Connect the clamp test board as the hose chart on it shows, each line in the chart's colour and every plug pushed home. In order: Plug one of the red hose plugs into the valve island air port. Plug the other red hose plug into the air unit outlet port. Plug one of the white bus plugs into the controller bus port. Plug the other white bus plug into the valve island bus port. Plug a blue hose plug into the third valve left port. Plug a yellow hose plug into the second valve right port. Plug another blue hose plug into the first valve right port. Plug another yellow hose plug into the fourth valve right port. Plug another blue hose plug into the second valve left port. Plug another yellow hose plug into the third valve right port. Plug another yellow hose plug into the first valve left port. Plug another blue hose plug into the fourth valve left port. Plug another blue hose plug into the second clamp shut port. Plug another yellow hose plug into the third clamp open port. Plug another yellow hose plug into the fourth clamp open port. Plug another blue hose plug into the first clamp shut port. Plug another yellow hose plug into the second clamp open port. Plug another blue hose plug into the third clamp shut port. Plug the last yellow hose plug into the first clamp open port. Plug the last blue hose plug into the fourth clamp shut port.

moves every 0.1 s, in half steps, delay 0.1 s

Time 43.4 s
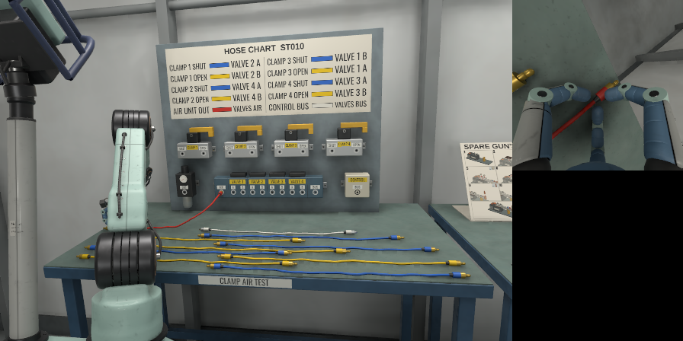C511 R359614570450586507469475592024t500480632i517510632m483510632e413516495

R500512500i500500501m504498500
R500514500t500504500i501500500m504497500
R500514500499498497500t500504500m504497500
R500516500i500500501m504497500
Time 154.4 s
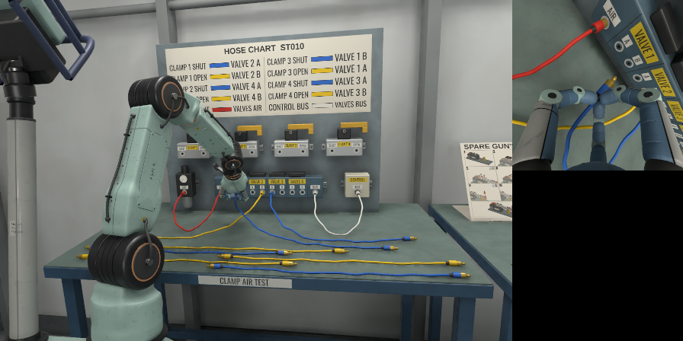C511 R477590575499573568596482521005t500491633i511506630m493506634e440497468

R510512537
R506510532
R503506525
R501504517
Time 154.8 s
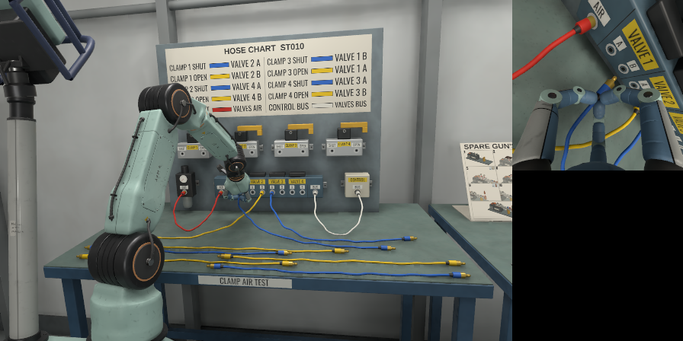C511 R479593582500573568596482520005t500491633i511506630m493506634e443501475

R502500508
R501500503
hold
hold
R499500502
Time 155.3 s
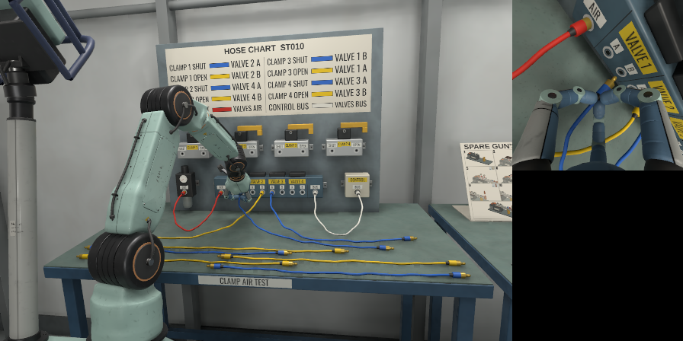C511 R479593584500573568596482520005t500491633i511506630m493506634e444502476

R501500506499502502500
R501502510497506501500
R500502512497506501500
R500500512498506499500
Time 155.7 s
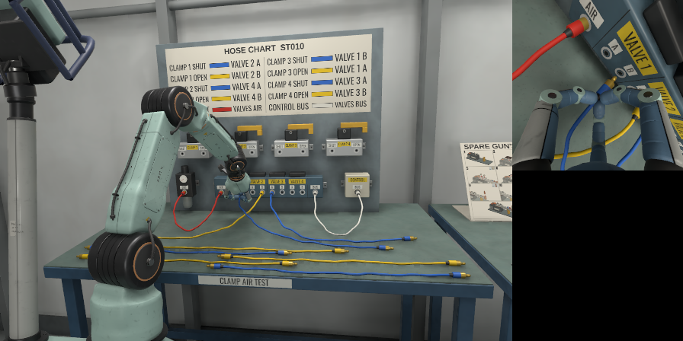C511 R479593586501574567597482518005t500491633i511506630m493506634e444503477

R503498511500506500500
R501500510500504500500
R500500512
R500498512
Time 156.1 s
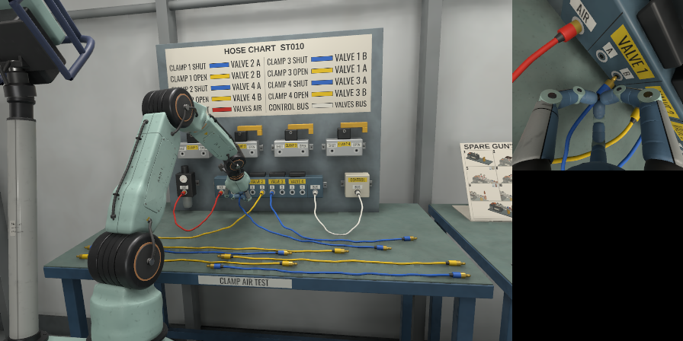C511 R480593588503574567597482515005t500491633i511506630m493506634e444503479

R501498510
R504494509
R504494512
R503498514i499500500m507494495
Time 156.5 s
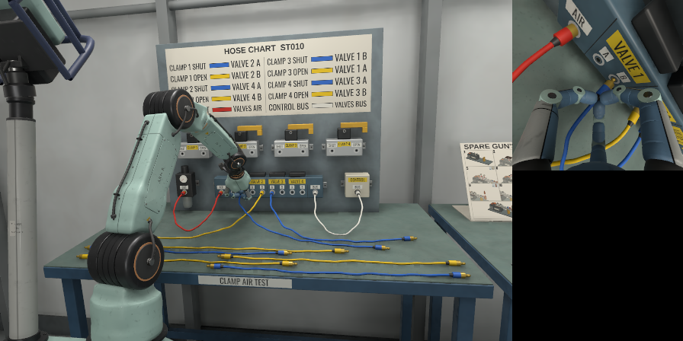C511 R480592589503574567597482515005t500491633i511506630m493506634e444504480

R502502515t500506496i498499499m508493494
R504500517t500507496m509493493
R504500519i497499499
R503502518t500508495i497499498m510492492
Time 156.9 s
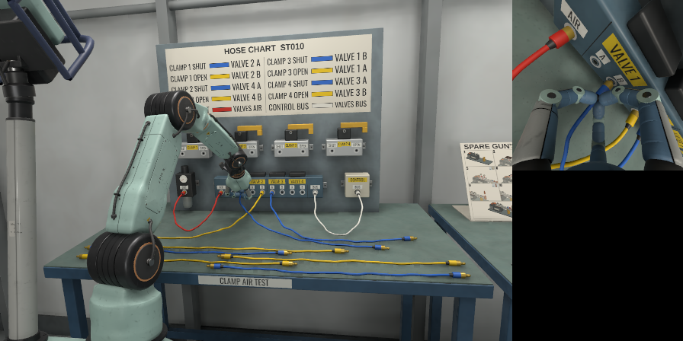C511 R480592591503575567597482515004t500490633i509505629m493506634e444505481

R504504517i497498498m511492491
R501502513t500509495m512491491
R500496512
Rt500510494i497499498m513490490
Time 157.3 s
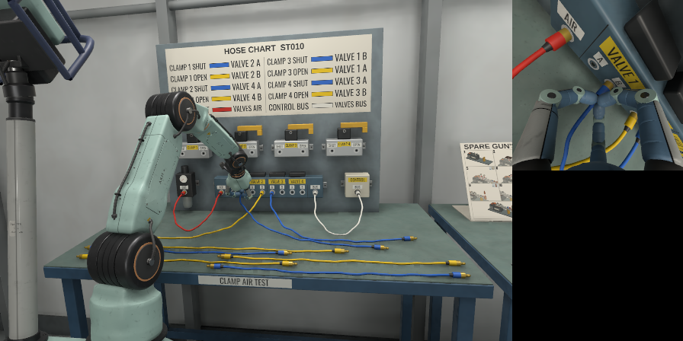C511 R480592592503575567597482515002t500491633i507504628m493506633e445506482

R501502513
R504504517t500511493i496498497m514489488
R504504519
R504502524i496498497m515489488
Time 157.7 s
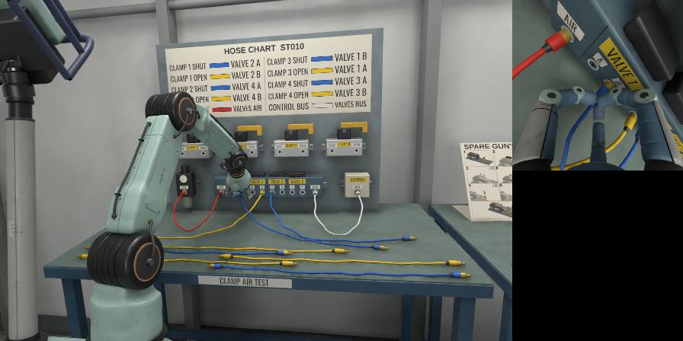C511 R480592592503575567597482515002t500491632i507504628m493507633e445506482

R505502526
R501504506500500500500
hold
hold
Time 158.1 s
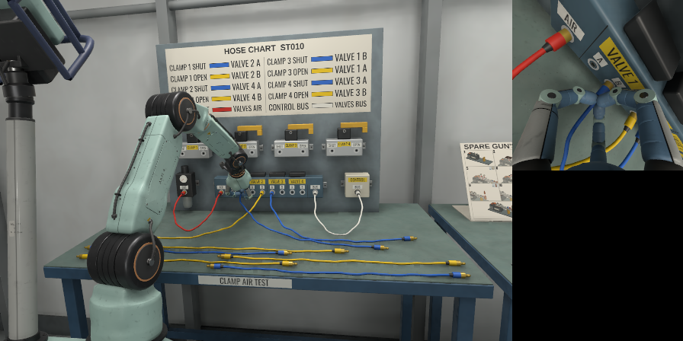C511 R480592592503575566597483515001t500491632i507504627m493507633e445506482

R502502508
hold
hold
R501500503503502499500
